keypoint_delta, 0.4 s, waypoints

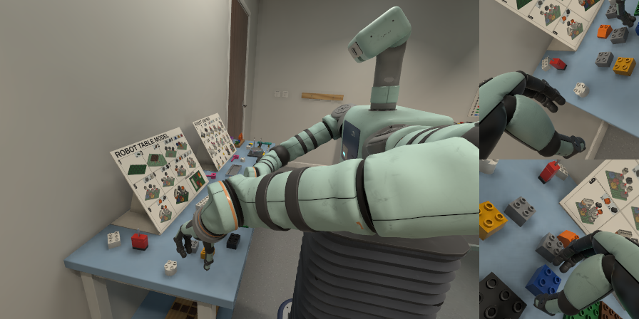R -38 451 610, 0 100 0, -98 0 22, 41, tips 13 12 104, 18 66 105, 4 66 105. L -73 350 367, 0 100 1, 79 1 -61, 46, tips 13 -10 104, 18 -69 105, 3 -68 105. Base. Camera 483, 2 33 94, 100 -5 0

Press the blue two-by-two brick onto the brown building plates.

R500512500500499500500499500t500500500i500500500m500499500 L500500500500500500500500500t500500500i500500500m500499500
